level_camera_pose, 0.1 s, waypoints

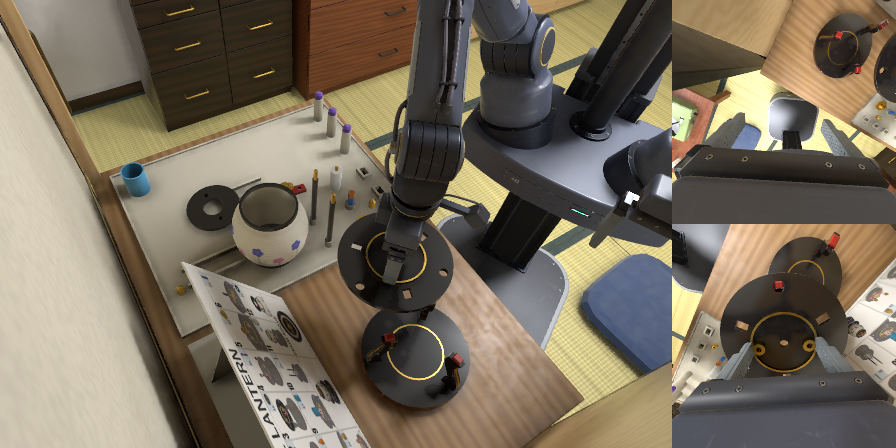R 142 642 409, 0 100 -1, -31 -1 -95, 89. L 445 523 333, 0 100 0, -83 0 55, 110. Base. Camera 861, 5 81 58, 100 -7 0
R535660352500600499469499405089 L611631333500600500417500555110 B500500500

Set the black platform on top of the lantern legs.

R539661347500600499478499402079
